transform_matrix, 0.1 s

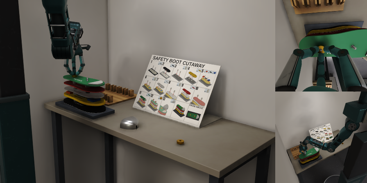R 325 402 247, 0 0 -100, -36 -93 0, 14, tips 0 -16 153, 14 8 153, -12 7 151. Base. Camera -418 -1321 662, 53 80 -27, 84 -55 0
matrix: 0.933 -0.360 -0.004 0.325 -0.360 -0.933 0.004 0.402 -0.005 -0.003 -1.000 0.247; gripper: 0.014; thumb: 0.000 -0.016 0.153; index: 0.014 0.008 0.153; middle: -0.012 0.007 0.151
base: 0.000 0.000 0.000

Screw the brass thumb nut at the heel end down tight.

matrix: 0.997 -0.076 -0.005 0.326 -0.076 -0.997 0.002 0.403 -0.006 -0.002 -1.000 0.247; gripper: 0.018; thumb: 0.000 -0.016 0.152; index: 0.013 0.008 0.152; middle: -0.018 0.011 0.155
